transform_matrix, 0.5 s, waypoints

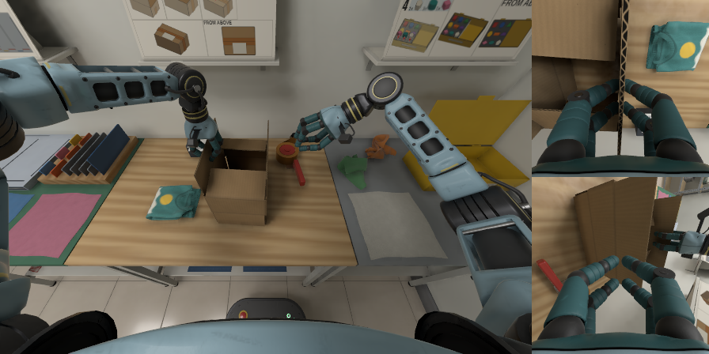R 535 -102 294, 1 75 -66, 1 66 75, 3, tips 19 -9 131, 19 10 131, -19 10 131, -19 -10 131. L 542 179 236, 0 0 -100, 0 100 0, 0, tips 19 7 130, 19 -7 131, -19 -8 130, -19 6 131. Base. Head 0 52. Camera 130 0 638, 62 0 -79, 0 -100 0
right matrix: -1.000 0.013 0.014 0.535 0.020 0.661 0.750 -0.102 0.001 0.750 -0.661 0.294; gripper: 0.003; thumb: 0.019 -0.009 0.131; index: 0.019 0.010 0.131; middle: -0.019 0.010 0.131; ring: -0.019 -0.010 0.131
left matrix: -1.000 0.004 0.000 0.542 0.004 1.000 0.003 0.179 0.000 0.003 -1.000 0.236; gripper: 0.000; thumb: 0.019 0.007 0.130; index: 0.019 -0.007 0.131; middle: -0.019 -0.008 0.130; ring: -0.019 0.006 0.131
base: 0.000 0.000 0.000
head: 0.001 0.900

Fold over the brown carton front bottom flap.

right matrix: -0.999 0.017 0.033 0.580 0.037 0.581 0.813 -0.053 -0.005 0.814 -0.581 0.274
left thumb: 0.019 -0.003 0.125; index: 0.019 0.011 0.121; middle: -0.019 0.010 0.121; ring: -0.019 -0.013 0.120
